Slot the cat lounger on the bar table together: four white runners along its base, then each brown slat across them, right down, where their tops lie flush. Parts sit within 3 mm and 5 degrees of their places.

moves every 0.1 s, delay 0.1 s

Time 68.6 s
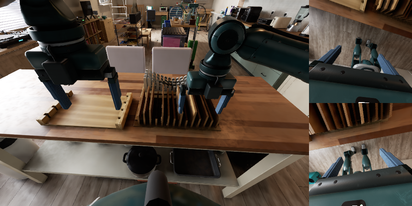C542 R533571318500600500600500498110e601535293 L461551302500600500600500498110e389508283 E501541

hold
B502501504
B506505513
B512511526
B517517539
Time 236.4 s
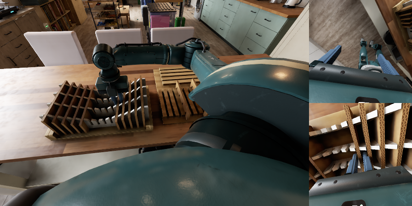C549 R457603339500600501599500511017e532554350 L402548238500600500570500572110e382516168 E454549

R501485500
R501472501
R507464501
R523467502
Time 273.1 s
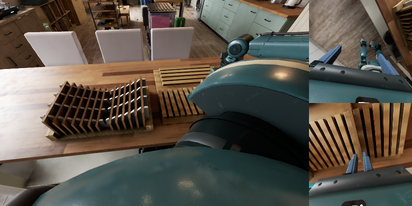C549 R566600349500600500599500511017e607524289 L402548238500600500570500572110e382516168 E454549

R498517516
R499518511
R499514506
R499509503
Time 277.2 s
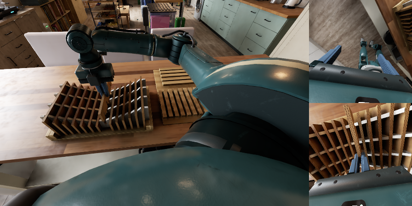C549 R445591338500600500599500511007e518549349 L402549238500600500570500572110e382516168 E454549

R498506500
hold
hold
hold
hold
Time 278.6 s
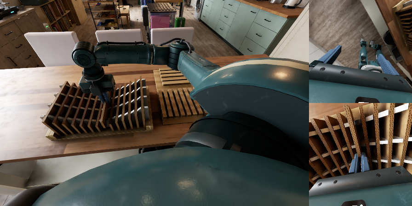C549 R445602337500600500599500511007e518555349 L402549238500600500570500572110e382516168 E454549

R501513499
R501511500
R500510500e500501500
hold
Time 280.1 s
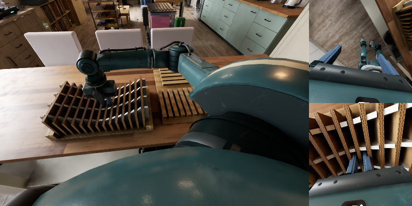C549 R444607337500600500599500511017e519556348 L402548238500600500570500572110e382516168 E454549

hold
R500496500
R500491500
R500479500
R500467500
R500456502
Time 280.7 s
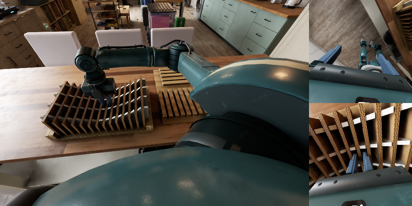C549 R445603337500600500599500511017e519555349 L402548238500600500570500572110e382516168 E454549

R499451505500500500523
R498451507e495472502
R499455509e497466502
R499462509e497469500
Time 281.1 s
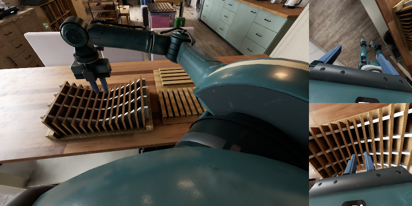C549 R444583339499600500599501512028e517545350 L402548238500600500570500572110e382516168 E454549

R499470507e497473499
R499480504e499482499
R500487503e498489499
R500494502e500497500
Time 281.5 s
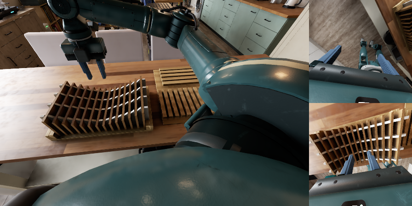C549 R444569342500600500599500512040e516534350 L402548238500600500570500572110e382516168 E454549

hold
hold
hold
hold
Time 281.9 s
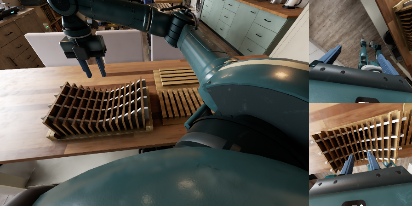C549 R444569342500600500599500512040e516534350 L402549238500600500570500572110e382516168 E454549

hold
hold
hold
hold
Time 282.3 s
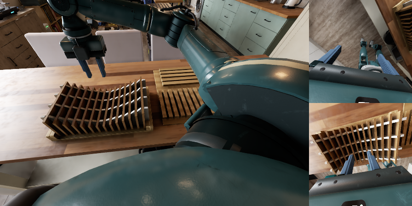C549 R444569342500600500599500512040e516534350 L402549238500600500570500572110e382516168 E454549

hold
hold
hold
hold
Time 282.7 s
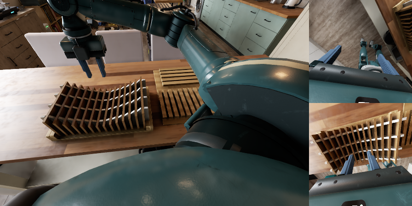C549 R444569342500600500599500512040e516534350 L402549238500600500570500572110e382516168 E454549

done
